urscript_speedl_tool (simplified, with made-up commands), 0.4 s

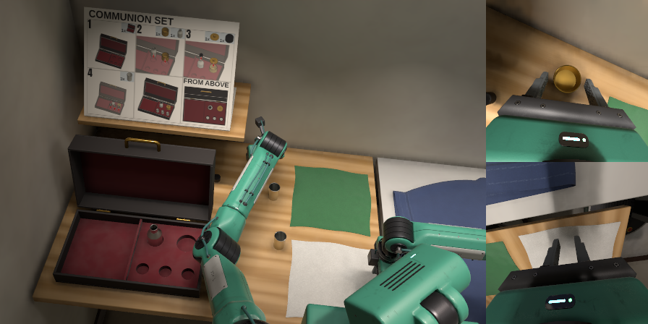R 447 1297 741, -1 100 0, -9 0 -100, 30. L 134 1312 1189, -7 83 55, 99 -1 14, 74. Base. Camera 1355, 4 75 66, 100 -6 0

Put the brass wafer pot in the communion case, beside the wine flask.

right: speedl(in_tool([0.000, 0.000, 0.000, 0.00, 0.00, 0.00]), a=5)
right: rq_move(186)
left: speedl(in_tool([0.000, 0.000, 0.008, 0.00, 0.00, 0.00]), a=5)
left: rq_move(82)
set_base([0.000, 0.000, 0.000])
